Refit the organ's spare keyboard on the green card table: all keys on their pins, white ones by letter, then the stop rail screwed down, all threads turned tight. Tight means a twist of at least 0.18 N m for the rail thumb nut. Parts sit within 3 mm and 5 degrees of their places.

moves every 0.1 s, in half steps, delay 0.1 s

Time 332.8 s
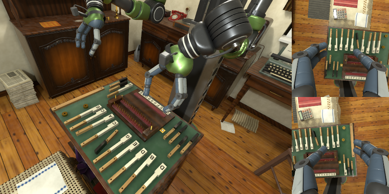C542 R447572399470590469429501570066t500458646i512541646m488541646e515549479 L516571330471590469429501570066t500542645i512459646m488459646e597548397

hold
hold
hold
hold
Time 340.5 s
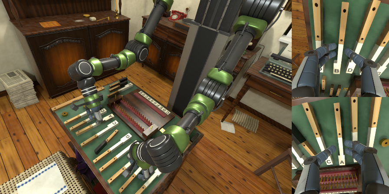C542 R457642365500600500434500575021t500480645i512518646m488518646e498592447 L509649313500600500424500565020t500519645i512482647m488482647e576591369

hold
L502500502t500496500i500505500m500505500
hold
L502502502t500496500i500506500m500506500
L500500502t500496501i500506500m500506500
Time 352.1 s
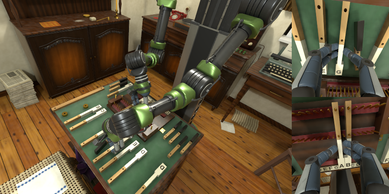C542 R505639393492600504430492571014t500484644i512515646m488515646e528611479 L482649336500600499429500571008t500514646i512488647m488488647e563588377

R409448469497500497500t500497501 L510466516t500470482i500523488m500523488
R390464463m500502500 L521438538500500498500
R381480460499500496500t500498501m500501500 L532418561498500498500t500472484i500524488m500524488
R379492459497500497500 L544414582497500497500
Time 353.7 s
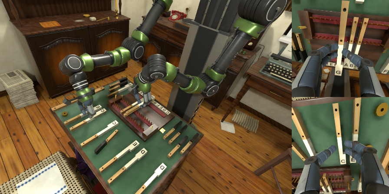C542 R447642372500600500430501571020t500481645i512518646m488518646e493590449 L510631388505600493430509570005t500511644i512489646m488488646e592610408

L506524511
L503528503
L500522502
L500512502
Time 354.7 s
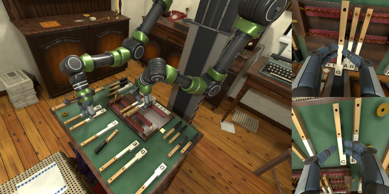C542 R447642372500600500430500571020t500481645i512518646m488518646e493590449 L511636389506600494429509570005t500511644i512489646m488489646e595610409

R502502502 L502500502498500500500
R502508500 L502502502497500503500
R502518500 L504506501497500505500
R502524500500498502500 L504508501
R502526500 L504512499498502502500
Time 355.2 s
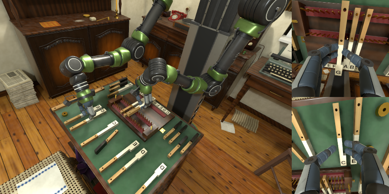C542 R447643372500600500430500571020t500481645i512518646m488518646e493590449 L511636389504600492429509570005t500511644i512489646m488489646e596611410

R502522500 L502512500
R502518502 L502514500
R502512502 L502512500
R502508502 L502510502
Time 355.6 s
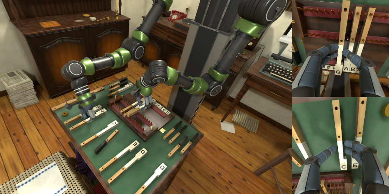C542 R447648372499600500429500570020t500481645i512518646m488518646e493590448 L511639389503600492430508571005t500511644i512489646m488489646e597611410

L500504502500498500500
hold
hold
L502500502500498500500
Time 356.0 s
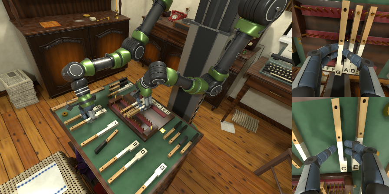C542 R447649372499600500429500570020t500481645i512518646m488518646e493590448 L511640389504600491430509570005t500511644i512489646m488489646e598611410

hold
hold
hold
Rt500505500i500496500m500496500 Lt500486494i500513495m500513495
R502500502 Lt500501500i500501500m500501500
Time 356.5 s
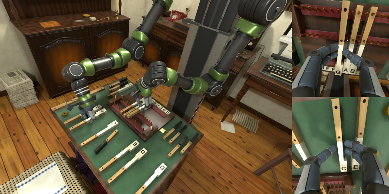C542 R447649372499600500429500570020t500481645i512518646m488518646e493590448 L511640389504600492429509570005t500511644i512489646m488489646e598611410

Rt500505500i500496500m500495500 L502500500t500501500i500499500m500499500
R502502502t500505500i500495500m500495500 Lt500502500i500497500m500497500
Rt500505500m500495500 L500498500t500502499i500496499m500496499
Rt500501500i500499500m500499500 L500492502t500503499i500496499m500496499
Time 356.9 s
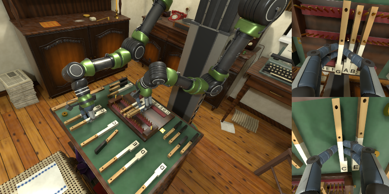C542 R447649372499600500429500571011t500486646i512514647m488514647e493590449 L511640389504600492429509570010t500514645i512487647m488487647e598611410

Rt500512494i500492496m500491496 L500476500500502500500i500497500m500497500
R500496502t500523487i500483492m500483492 L500462498498508502500t500502500i500497500m500497500
R503482505t500529481i500477488m500477488 L491454488496524509500t500502501i500498501
R505462515t500527483m500477488 L482458475489544517500t500502501m500499500
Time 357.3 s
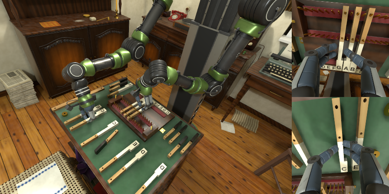C542 R447649372499600500429500570007t500488645i512513646m488513646e493590448 L511637389503600491430508571017t500517644i512483646m488483646e597611410

R514434536i500476488m500476488 L474472463482566522500
R522412557502500502500t500526485 L467486454475580526500
R534402572 L465496450467586526500
R542408579505500503500 L465498450460586525500
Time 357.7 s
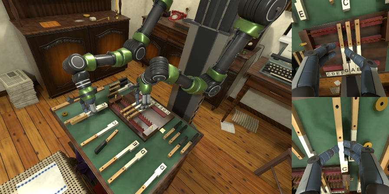C542 R449640377499600500429500571006t500490644i512513646m488513646e496594452 L506632383487598484457509590020t500519645i512482647m488482646e593610408

R550432579 L465500450456584522500
R555458574505500503500 L463500451451582519500
R563482564 L462500449448580513500
R571494554505500503500 L462500449445578510500
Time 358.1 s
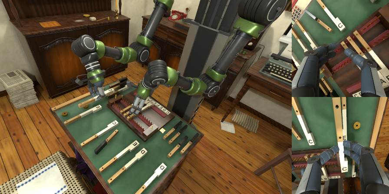C542 R457627390497600501429497571006t500490644i512513646m488513646e502600460 L499632373463589473503530595020t500519645i512482647m488482646e592610406

R583498543 L462500449443574502500
R592500535504500501500 L462500449442572496500
R602500525504500501500 L460498449442570488500
R608500517504500501500 L460498449445568481500
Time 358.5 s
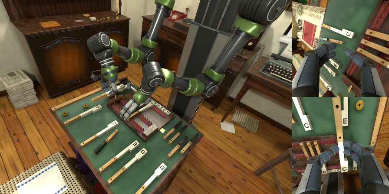C542 R470626398495600503429494571006t500490644i512513646m488513646e512606468 L492632364446577466541559569020t500519645i512482647m488482646e588608405

R615500510503500503500t500525486m500475487 L460498449447566473500
R614500506502500502500 L460498449450564466500
R597504504502500502500 L458496448456566456500
R572510503 L456496448462566447500
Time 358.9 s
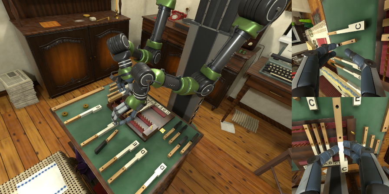C542 R489627401493600505429492570006t500490644i512513646m488513646e522610475 L484632355442574465570567525020t500519645i512482647m488482646e580605402

R541528501 L456496448468568439500
R518544500 L456496448477570431500
R504546501 L458500450488570427500
R500534502 L459504454498566425500
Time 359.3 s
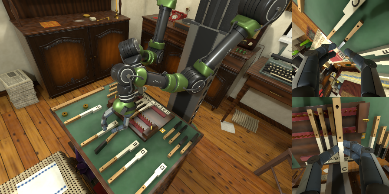C542 R499632401493600506429491570006t500490644i512513646m488513646e527611480 L476632344460587472591534474020t500519645i512482647m488482646e558592395

R500518502 L470520464502552436500
R502508502 L483534477506536452500
L496540491504518472500
L502532498
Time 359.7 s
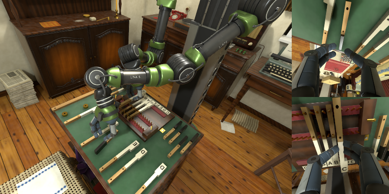C542 R499636401494600506429491570006t500490644i512513646m488513646e527611481 L471636338487597482585501448020t500519645i512482647m488482646e543575389

L502518502502502498500
L502508502
hold
hold
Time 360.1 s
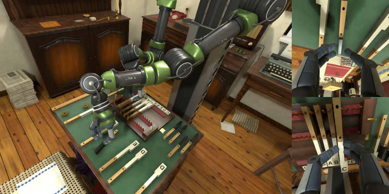C542 R499636401493600506429491570006t500490644i512513646m488513646e527611481 L471640338490598483584499446020t500519645i512482647m488482646e542573388

hold
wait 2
Rt500524487i500475487m500474486
R502500500
hold
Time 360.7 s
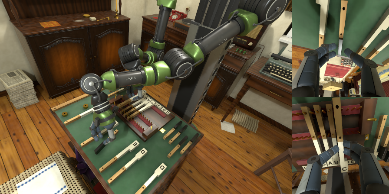C542 R499636401494600506429491570006t500489644i512513646m488513646e527611481 L471640338490598483584500446020t500519645i512482647m488482646e542573388

hold
R502498500
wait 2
R504502501499498504500 L502504500
R506506501 L502512500500498502500
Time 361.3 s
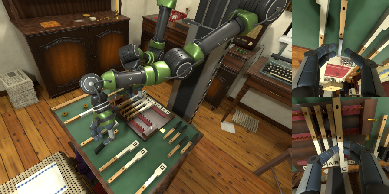C542 R499636401493600506429491570006t500489644i512513646m488513646e527611480 L471640338490598483584500446020t500519645i512482647m488482646e542574388

R504510501499498504500 L502520500
R502510502498498502500 L502524502
R500512502 L502524502
R500512502 L502520502
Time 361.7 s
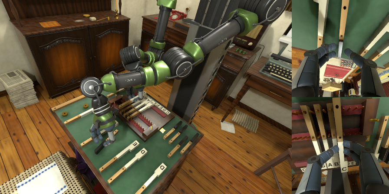C542 R499638401491599505429490569006t500489644i512513646m488513646e528612482 L471644338489598483585500447020t500519645i512482647m488482646e541572388

R502510502 L502514502
R502508502 L502508502
L504504501
R504502499
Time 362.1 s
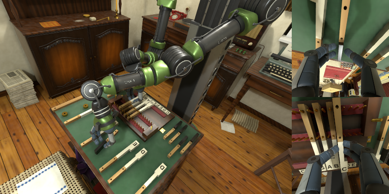C542 R499639401491599505429490569006t500489644i512513646m488513646e528612483 L470646338489598483585500447020t500519645i512482647m488482646e540571388

R504500499500502500500
hold
hold
L502498502
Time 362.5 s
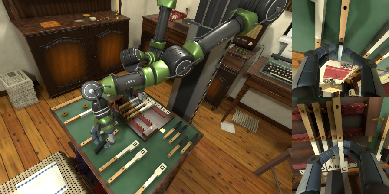C542 R499640401491599505429490570006t500489644i512513646m488513646e529612483 L471647338489598483585500447020t500519645i512482647m488482646e540571387

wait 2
Rt500518491i500481491m500480490 Lt500497501i500505500m500503501
R500500500t500506497i500493497m500493497 L504500501t500496501m500504501
Rt500499500i500501500m500501500 Lt500496500i500506500m500505500
Rt500498500i500502500m500502500 L504502501t500494500i500506500m500506500
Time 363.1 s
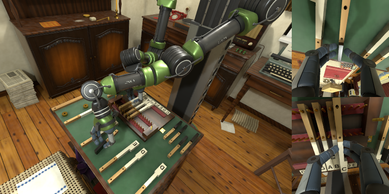C542 R499640401491599505429490570007t500488644i512513646m488513646e529612483 L470647338489598483585500447016t500517646i512485647m488484647e540571387

R502498502t500498500i500503500m500503500 Lt500494500i500506500m500506500
R501494504t500498500i500503500m500503500 Lt500499500i500501500m500506500
R495488513498500500500t500498500 L502498502t500493497i500506498m500505498
R484482528t500497500m500502500 L502496502t500482490i500515493m500514493
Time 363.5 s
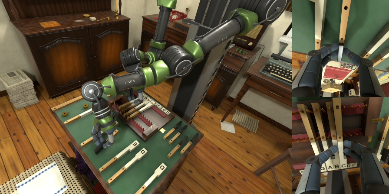C542 R499640401491599505429490570013t500486644i512516646m488516646e529612483 L470647338489598483585500447009t500514647i512488648m488488648e540571387

R465484555494500499500t500497501i500501500 L494482499499496504500t500472483i500523488m500521488
R448490581492500500500t500497501i500501500m500501500 L484464499498488511500t500471482i500525487m500523487
R438496599489500498500 L466438503497472525500m500524487
R435498606490500500500 L453418508500456537500t500473484i500526486
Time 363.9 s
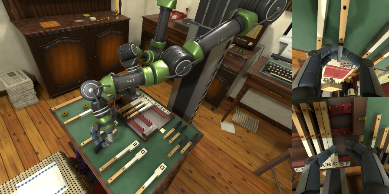C542 R494637408492600502429493570018t500482645i512518646m488518646e530612487 L469645337487598482586502449005t500511644i512489647m488488647e540571387

R435498604490500500500t500499500 L446414514504442546500
R439500597490500500500 L447424518510434547500
R453508574 L454450522516432546500
R470518550496500501500 L460474525521432542500
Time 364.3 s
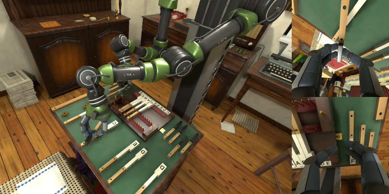C542 R482637426492600495429499571020t500481645i512518646m488518647e535612494 L460631339470593477594525478005t500511644i512489647m488488647e540571388

R485524524 L471492529525432540500
R496524509 L480498531528434537500
R500516502 L489498535532434532500
L498498539535434527500
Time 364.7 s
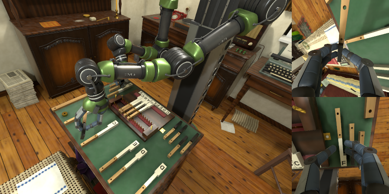C542 R478641433493599492429500570020t500481645i512518646m488518647e537612496 L453628344458587474585547521005t500511644i512489647m488488647e542573387

L507498543538434523500
R502498500500500500500 L516500548539434520500
L526498552540434516500
L535498556541434510500
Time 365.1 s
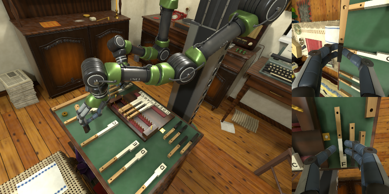C542 R478642433492599493429500571020t500481645i512518646m488518647e538612496 L453628351455586475561550562005t500511644i512489647m488488647e546579388

L543498558542432503500
L552498562541432499500
L563500564540430493500t500474485m500525487
L572498568541428489500
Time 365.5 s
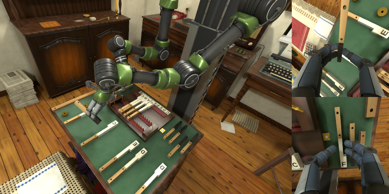C542 R478642433493599493429500571020t500481645i512518646m488518647e537612496 L460628362462590479527532591005t500511644i512489647m488488647e554588391

L581498572539426481500
L588498577536424478500
L597500581534424470500
L606500583531424465500
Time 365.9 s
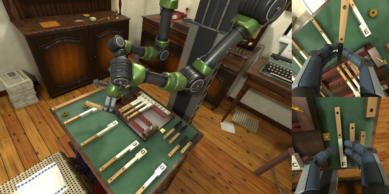C542 R478642433493599493429500571020t500481645i512518646m488518647e537612496 L473628374478597487486510598005t500511644i512489647m488488647e565597396

L615500586528424457500
L617500585522428452500
L602500572517442455500
L579502552511458465500
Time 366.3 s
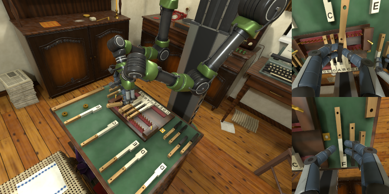C542 R478642433493599493429500571020t500481645i512518646m488518647e537612496 L493628389504600500444503583005t500511644i512489647m488488647e576604402

L547514529506476478500
L521524514
L507526505
L502522500
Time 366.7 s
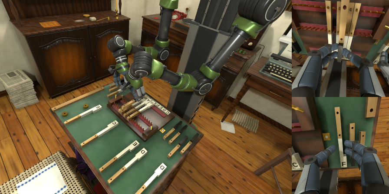C542 R478642433492599493429500571020t500481645i512518646m488518647e537612496 L503630396520598507430509571005t500511644i512489647m488488647e581606405

L502514500
hold
hold
hold
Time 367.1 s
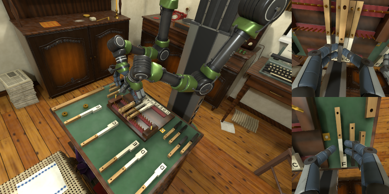C542 R478642433492599493429500571020t500481645i512518646m488518647e537612496 L503633396520598507430509571005t500511644i512489647m488488647e582607406

R504506499 L502500500504500499500t500475486i500527485
R506514499 L502504500506500499500
R506522499 L502508500
R504526501 L502510500
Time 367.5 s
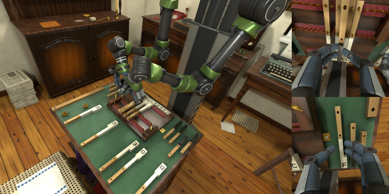C542 R478643432492599493429500571020t500481645i512518646m488518647e538612496 L503634396521597509430508571005t500511644i512489647m488489646e581606405

R502526502 L502514502
R502522502 L502516502
R502516502 L502518502
R502510502 L502518500
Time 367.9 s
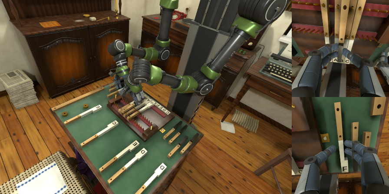C542 R478648432493599493429500571020t500481645i512518646m488518647e539612497 L503637396521597510430508571005t500511644i512489647m488489646e582607405

L502516500
L502512500
R502500500 L502508502
hold
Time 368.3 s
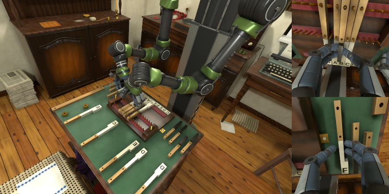C542 R478649432493599493429500570020t500481645i512518646m488518647e539612497 L503640396521597510430508571005t500511644i512489647m488489646e583607406

hold
hold
Rt500504500i500496500m500496500 Lt500481491i500521490m500520491
R500500500i500495500m500495500 L502502502t500493497i500507497m500507497
R500502500t500504500m500495500 Lt500501500i500499500m500499500
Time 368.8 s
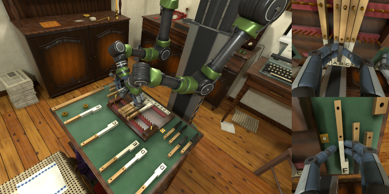C542 R478649432492599493429500570017t500482645i512517646m488517647e539612497 L503640396521597509430508571006t500512644i512489647m488489647e583607406

Rt500505500i500495500m500495500 Lt500502500i500498500m500498500
Ri500495500m500495500 L502500500t500502500i500497500m500496500
R502500502t500499500i500495500m500498500 L502494498t500503500i500495501m500496500
Rt500506497i500496498m500495498 L501476485t500505500i500493500m500495500
